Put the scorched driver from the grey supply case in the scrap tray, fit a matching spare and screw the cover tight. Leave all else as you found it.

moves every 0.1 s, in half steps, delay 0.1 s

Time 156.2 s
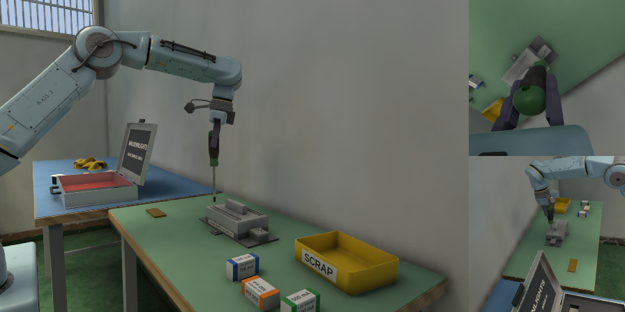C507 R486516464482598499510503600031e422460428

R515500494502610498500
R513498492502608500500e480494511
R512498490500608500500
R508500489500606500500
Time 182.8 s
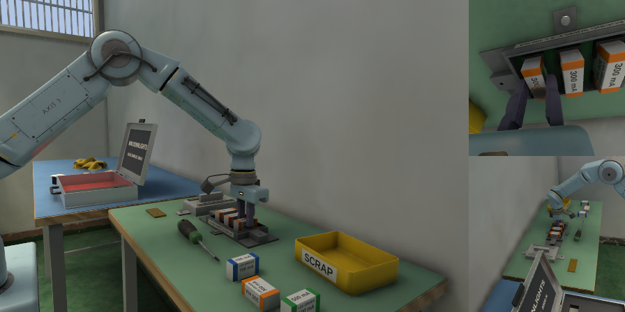C507 R506561431500600500444501583025e439467413

hold
hold
hold
R500492502
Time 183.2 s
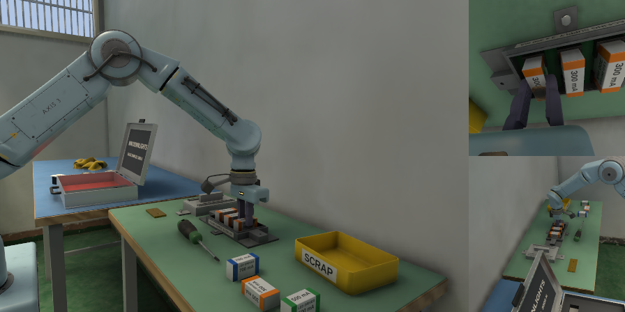C507 R506561431501600500444501583021e439467413

R500484502
R500480500
R500474500
R500460500
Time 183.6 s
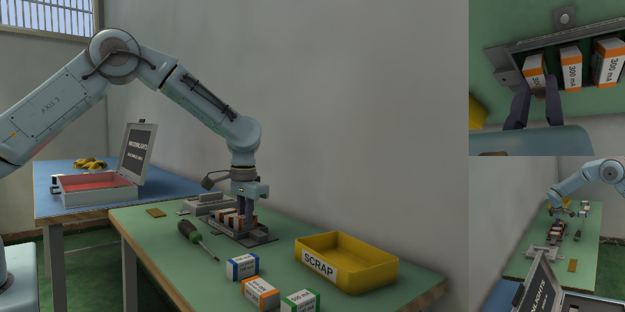C507 R506558431500600500444501583021e438466412

R498450500
R498466500
R500488500
hold
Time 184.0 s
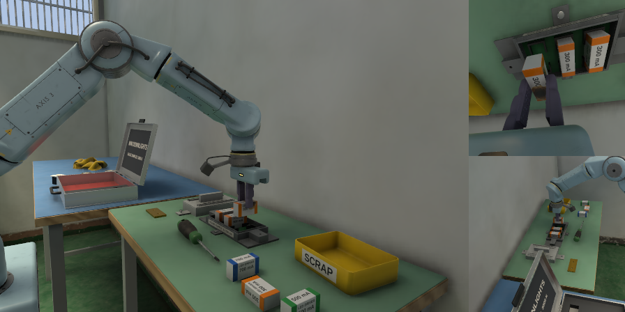C507 R506549431501600500444501583021e435463411

hold
R524488475500502500500
R550480449500504500500
R569486429500506500500
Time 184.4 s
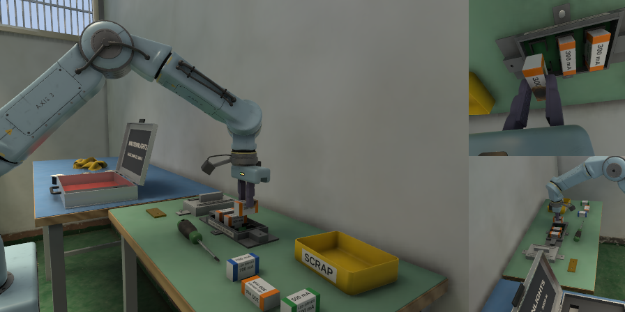C507 R508548429501600499444501583021e436463410

R576496424500508500500
R579500421500508500500
R577500420500508500500
R576500422500506500500
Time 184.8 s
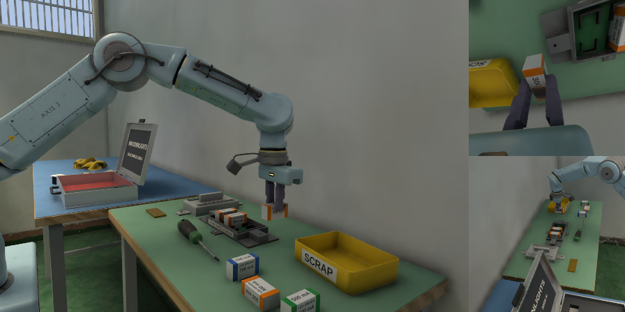C507 R524546413500600500449500586021e447472403

R576500424500506500500
R567502433500506498500
R557502444500506498500
R548510452500506498500
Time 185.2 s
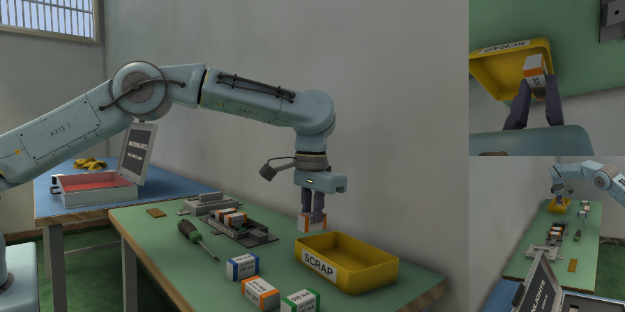C507 R540547397500600500453500588021e459487395

R538526463500504498500
R526540476500502498500
R512554490500502500500
R504554499500502502500
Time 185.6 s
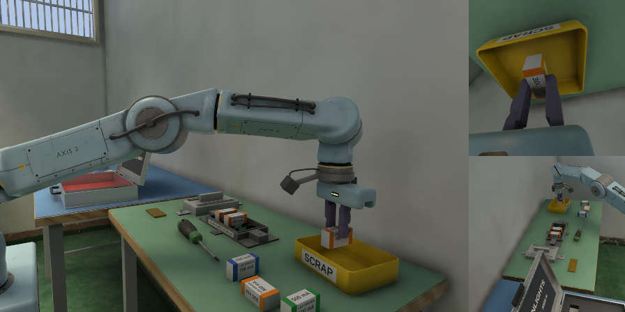C507 R549552388501600500456500590021e466502389

R502542500
R500528500500500500513
hold
hold
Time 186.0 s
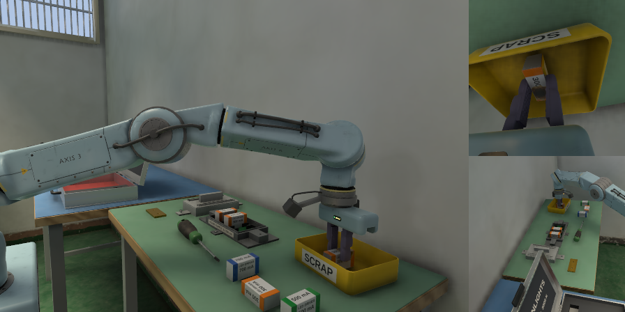C507 R549561388500600500456500590024e468505389

hold
hold
hold
R500458502500500498500
R498420502501500496513
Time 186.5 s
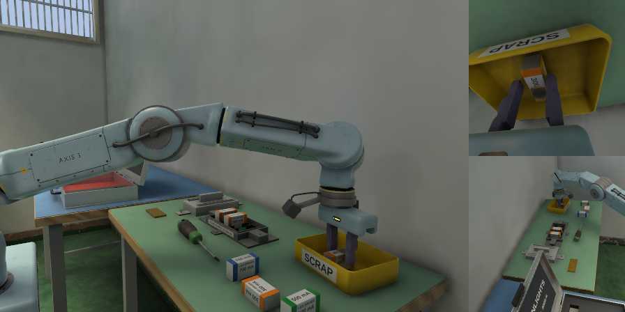C507 R549561388500600500456500590034e467505389

R484426496503500492500
R472458486505498493500
R464468483505498493520
R461480480506496489500
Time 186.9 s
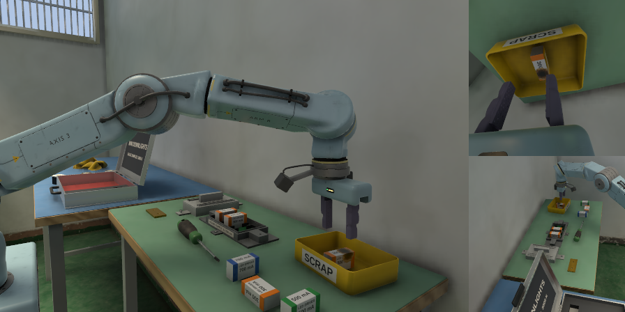C507 R545547386506600503456500590049e462492388

R457494479508496485500
R453498477508496485500
R455500479508496485503e448436482
R445500474509496481500
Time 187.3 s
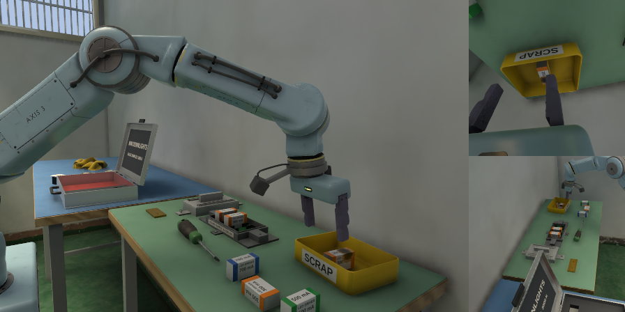C507 R535545382516598509453500588068e450473384

R434498468511494479500
R426498465513494478500
R423500462516494476500
R419500462516492474500e422452440
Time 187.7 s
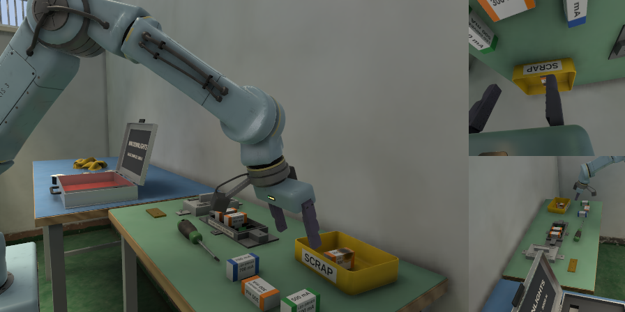C507 R521545375532593519450500586069e436459376

R426508465516492476500e434466444
R441520473513494478500e452484440
R466538483511496483500e481504439
R485550494508496489500e505522438
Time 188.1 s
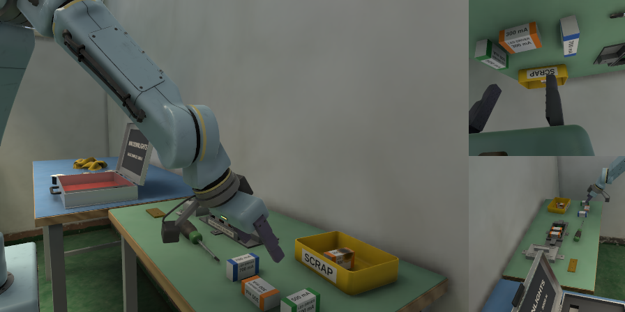C507 R506548368547583529446501584069e422452363

R498538500505498495500
R500514500
hold
hold
